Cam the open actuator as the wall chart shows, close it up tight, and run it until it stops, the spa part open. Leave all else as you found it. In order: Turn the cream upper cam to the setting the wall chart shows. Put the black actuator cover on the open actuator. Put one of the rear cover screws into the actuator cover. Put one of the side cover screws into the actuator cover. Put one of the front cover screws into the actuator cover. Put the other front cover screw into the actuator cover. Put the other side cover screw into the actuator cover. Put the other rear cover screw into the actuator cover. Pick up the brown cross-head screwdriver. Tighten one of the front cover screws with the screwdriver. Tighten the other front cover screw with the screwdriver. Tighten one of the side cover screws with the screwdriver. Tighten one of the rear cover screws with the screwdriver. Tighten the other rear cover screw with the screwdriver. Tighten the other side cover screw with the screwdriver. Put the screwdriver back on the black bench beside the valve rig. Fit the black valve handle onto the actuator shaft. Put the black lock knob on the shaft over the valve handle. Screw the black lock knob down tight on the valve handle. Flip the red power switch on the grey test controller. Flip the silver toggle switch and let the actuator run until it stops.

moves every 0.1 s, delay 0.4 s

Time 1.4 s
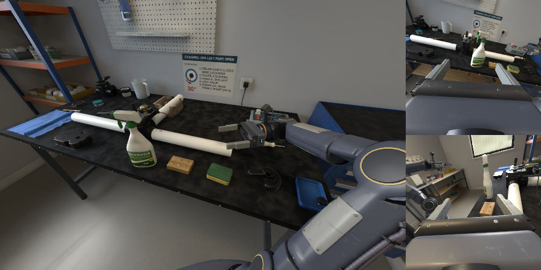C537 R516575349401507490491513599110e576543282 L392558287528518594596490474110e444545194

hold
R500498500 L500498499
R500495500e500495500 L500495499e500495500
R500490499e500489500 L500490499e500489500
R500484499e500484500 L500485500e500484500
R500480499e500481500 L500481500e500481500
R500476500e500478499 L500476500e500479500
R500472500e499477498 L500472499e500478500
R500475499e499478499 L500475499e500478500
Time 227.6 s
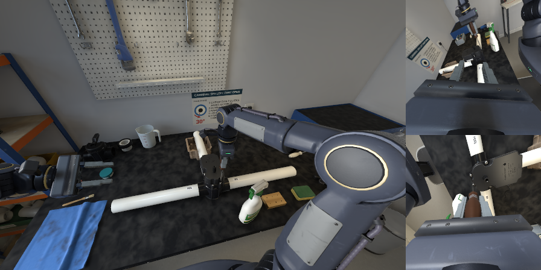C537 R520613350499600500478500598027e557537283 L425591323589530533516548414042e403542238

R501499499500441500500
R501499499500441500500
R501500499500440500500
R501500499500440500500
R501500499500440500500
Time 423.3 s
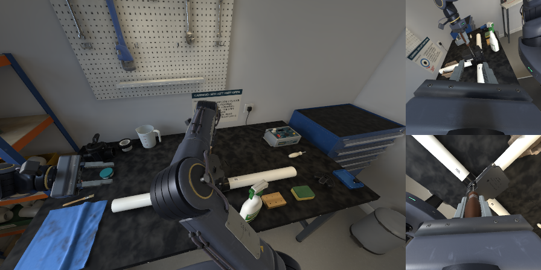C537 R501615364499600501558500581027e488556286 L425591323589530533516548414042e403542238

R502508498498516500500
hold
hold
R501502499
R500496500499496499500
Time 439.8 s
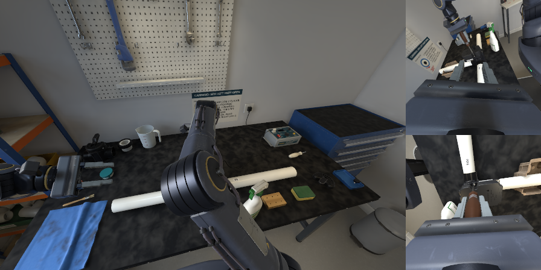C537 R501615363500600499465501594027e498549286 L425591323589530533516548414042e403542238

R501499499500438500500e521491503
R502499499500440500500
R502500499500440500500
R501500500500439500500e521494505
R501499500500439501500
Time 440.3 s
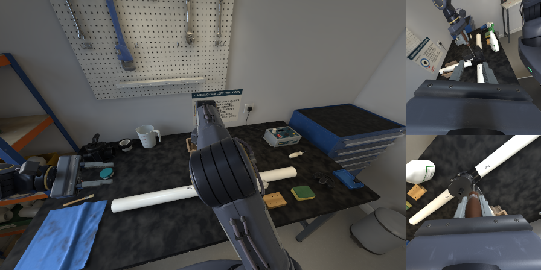C537 R501615363501600499401501511027e509543287 L425591323589530533516548414042e403542238

R501499500500439501500e519497505
R501499499500440500500
R501499499501440500500
R501499499501439500500e517498505
R501499499500439500500
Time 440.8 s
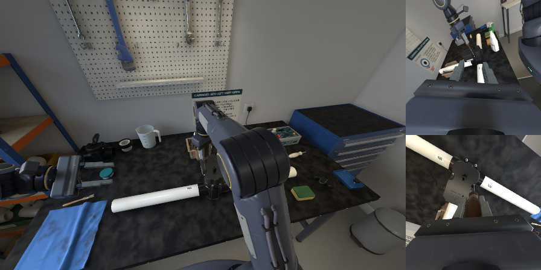C537 R501615364501600500436501423027e518541289 L425591323589530533516548414042e403542238

R500499499500439500500
R501499499500440500500
R501500499500439500500e513500506
R501499499500440501500
R500499499500440501500
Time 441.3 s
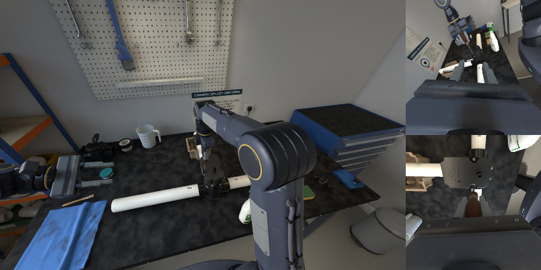C537 R501615364501600501540500408027e528539291 L425591323589530533516548414042e403542238

R501499499500443500500
R501499499500463500500
R501499499500485500500e499500500
hold
hold
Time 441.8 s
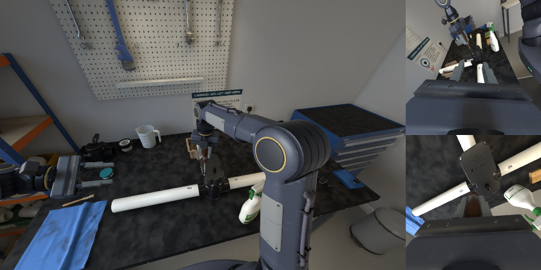C537 R501615364499600501600501493027e536540295 L425591323589530533516548414042e403542238

R501504499
R501508499500504500500
R501508499500524500500
R501508499500547500500
R501509499500559500500
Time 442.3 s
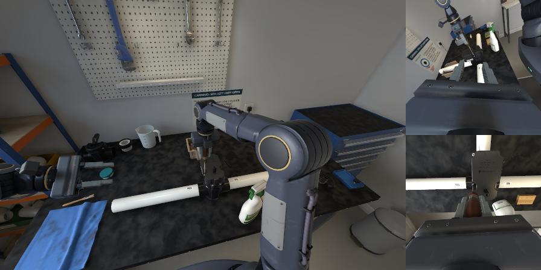C537 R501615364499600500597501526027e537540295 L425591323589530533516548414042e403542238

R502509499499562500500e484500495
R502509498499563500500e482501494
R502509498499563500500e482501494
R502509497499562500500e482501495
R502509497499563500500e481502495
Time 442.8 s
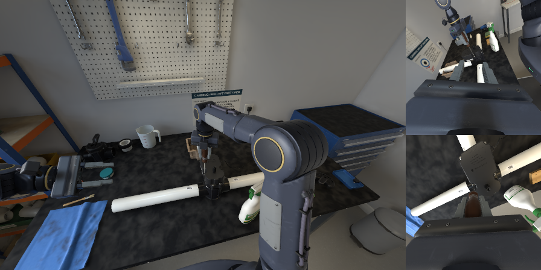C537 R501616364500600501596500472027e534540295 L425591323589530533516548414042e402543238

R501509497499564500500e479503495
R501509498498563500500e478504496
R501509498498563500500e477505497
R502509498498563500500e477506497
R502509497499564500500e475507496
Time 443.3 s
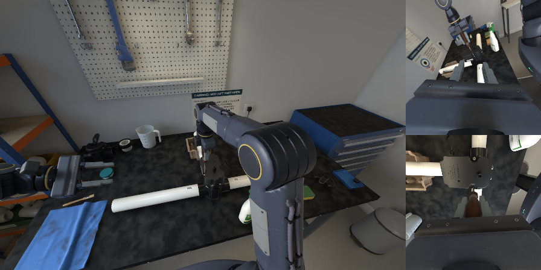C537 R501616364500600502520502402027e526539291 L425591323589530533516548414042e402542238

R502509497499562500500e475508497
R502509497498563500500e474509497
R502509498498563500500e473511499
R501509498498563500500e473512499
R501509497498562500500e473513499
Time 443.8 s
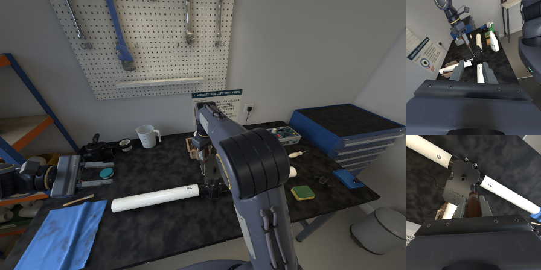C537 R501616364500600501421501438027e516541288 L425591323589530533516548414042e403542238

R501509497499563500500e472515499
R501509497498564500500
R502509498498564500500
R502509498498562500500
R501509497498562500500e474521502
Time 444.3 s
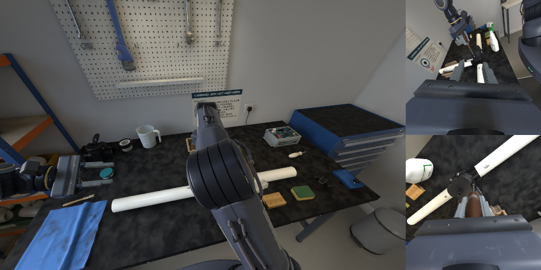C537 R501616364499600501409499542027e504546286 L425591323589530533516548414042e403542238

R501509497498563499500e473523503
R501509497498563500500e475523504
R501509497498564500500
R501509498498563500500
R501509498498563500500
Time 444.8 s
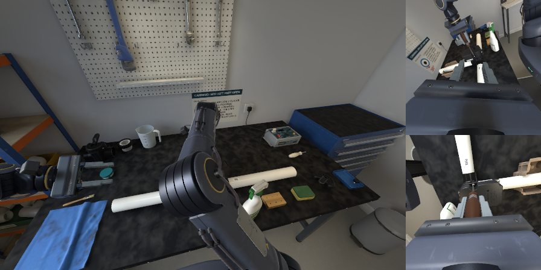C537 R501616364499600501497499600027e492553286 L425591323589530533516548414042e403542238

R502509498498562501500e483523507
R502509498498558501500e484523507
R501509498498538500500
hold
hold
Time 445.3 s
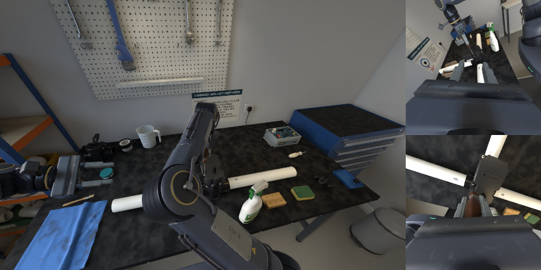C537 R501616364500600501588500547027e483562287 L425591323589530533516548414042e403542238

R501509498499502500500
hold
hold
hold
R501502499
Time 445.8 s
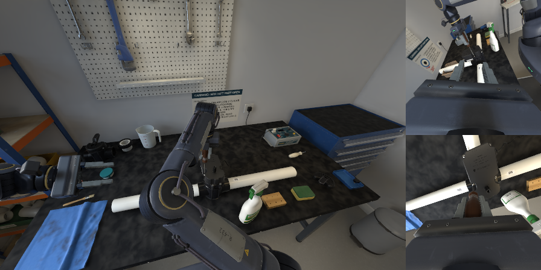C537 R501616364500600502600500495027e479568289 L425591323589530533516548414042e403542238

R501496500499496500500
R501495500499476500500
R501496499500453500500e511485497
R501498498500442501500e513483496
R501498498500440500500
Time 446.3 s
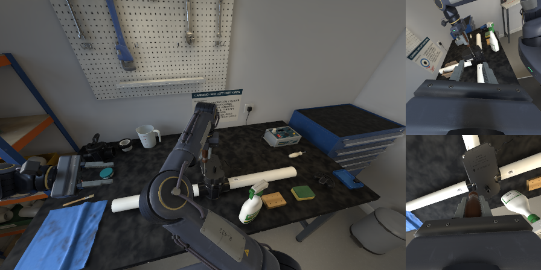C537 R501616364500600501600500496027e479567289 L425591323589530533516548414042e403542238

R501499499500440500500
R501499499500439500500e517483498
R502499499500440501500
R501499499500438501500
R502499499500439500500e519485500
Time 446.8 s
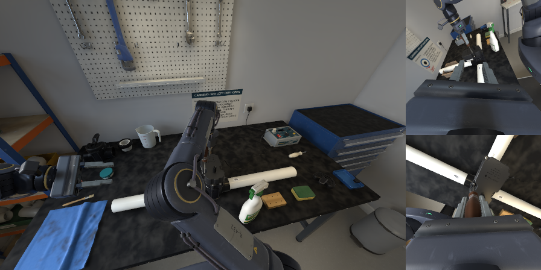C537 R501615363500600500568500574027e485560287 L425591323589530533516548414042e403542238

R502500499501439500500
R501500499500440500500
R501499499500439500500e521488502
R502499499500440500500
R502499499500440500500
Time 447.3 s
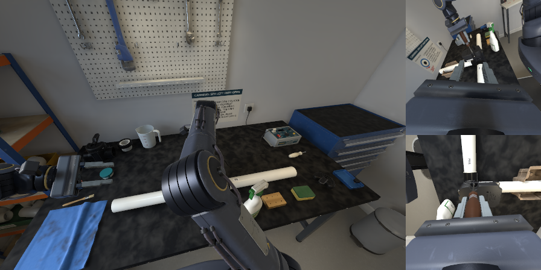C537 R501615363500600499455500589027e497550286 L425591323589530533516548414042e403542238

R502499499500440500500e521491504
R501499499500439500500
R501500499500439500500
R501499499500439500500e521494506
R502499500500439500500
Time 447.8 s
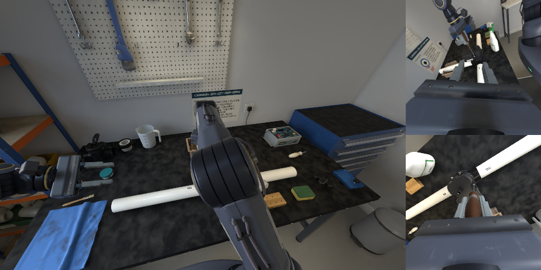C537 R501615363501600499400501501027e509544287 L425591323589530533516548414042e403542238

R501499499500439500500
R501499499500440501500e518497506
R501500499500439501500
R501500500500440500500
R501499500500440500500
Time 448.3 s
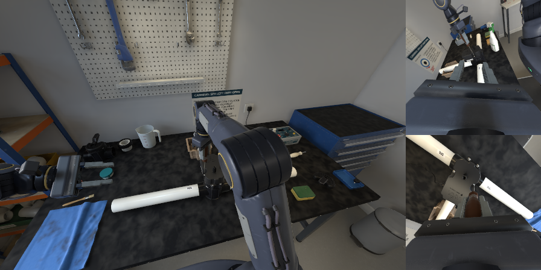C537 R501615364501600500445501417027e518541289 L425591323589530533516548414042e403542238

R501499499500439500500e514499506
R501499499501440500500
R500499498501439500500
R501499499500438501500
R501499499500439501500e511502506
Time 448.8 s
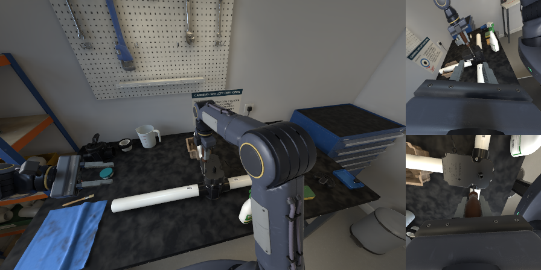C537 R501615364501600500549500413027e528540292 L425591323589530533516548414042e403542238

R501499499500443500500
R500499499500463500500
R501499499500486500500
hold
hold
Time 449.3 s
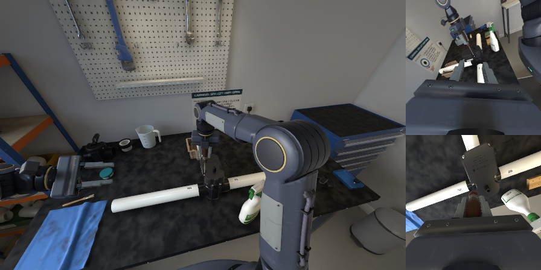C537 R501615364499600501600501504027e535540294 L425591323589530533516548414042e403542237

R501504499
R501509499500504500500
R502510499499524500500
R502511499499546500500
R501511499499557500500e485500496
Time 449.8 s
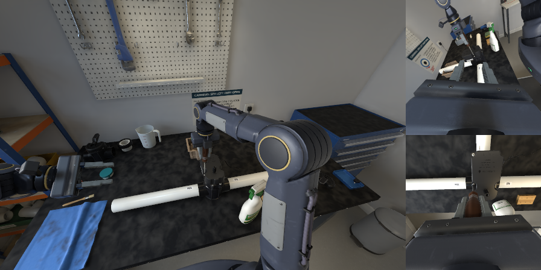C537 R501616364500600501597500526027e537540295 L425591323589530533516548414042e403542238

R501511498499562500500e482500495
R502511498499562500500e482501494
R502511497499561500500
R502511497499562500500
R502511497498562500500
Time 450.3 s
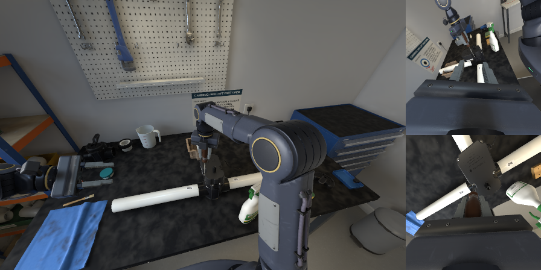C537 R501617364500600501593501463027e534540295 L425591323589530533516548414042e402543238

R502511498498562500500e478503497
R502511498498561500500e476504496
R502511497498561500500e475505496
R502511497498562500500
R502511497498561500500
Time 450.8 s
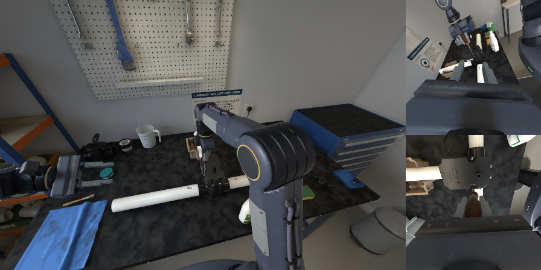C537 R501616364500600502512502401027e526539291 L425591323589530533516548414042e403542238

R502511497498560500500
R502511498498561500500e472510498
R501511498498562500500e469512498
R501511498498562500500e470514498
R501511497498561500500
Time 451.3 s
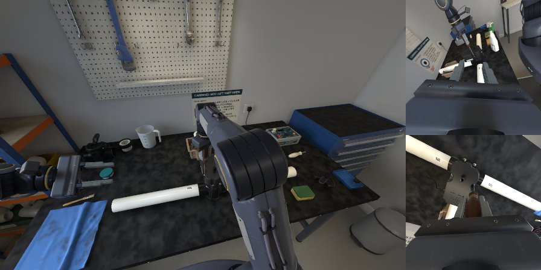C537 R501617364500600502413500451027e514541288 L425591323589530533516548414042e403543238

R502511497498561500500
R502511498498561500500
R502511498498561500500e472518501
R501511498498558499500e471520501
R501511497498539499500
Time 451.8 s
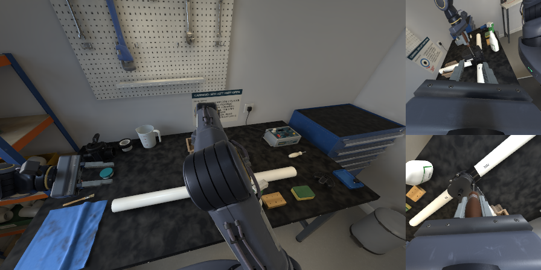C537 R501617364500600501411499545027e504546286 L425591323589530533516548414042e403542238

hold
hold
R502511498
R502511498498503499500
R502511498498507499500
